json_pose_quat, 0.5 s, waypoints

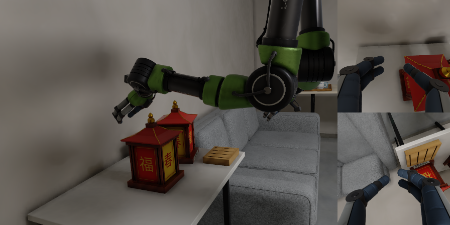R 248 -486 978, 65 -2 -76, 20 97 15, 16, tips 0 -17 145, 12 16 147, -12 16 147. L 630 114 1107, 75 -14 -64, -18 -98 0, 38, tips 0 28 145, 12 -27 147, -12 -27 147. Base. Camera 36 901 1299, 46 -86 -19, -89 -46 -8
{"right": {"position": [0.248, -0.486, 0.978], "rotation": [0.344, 0.120, 0.931, 0.036], "gripper": 0.016, "thumb": [0.000, -0.017, 0.145], "index": [0.012, 0.016, 0.147], "middle": [-0.012, 0.016, 0.147]}, "left": {"position": [0.630, 0.114, 1.107], "rotation": [0.040, 0.902, -0.083, 0.421], "gripper": 0.038, "thumb": [0.000, 0.028, 0.145], "index": [0.012, -0.027, 0.147], "middle": [-0.012, -0.027, 0.147]}, "base": [0.000, 0.000, 0.000]}

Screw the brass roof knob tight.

{"done": true}
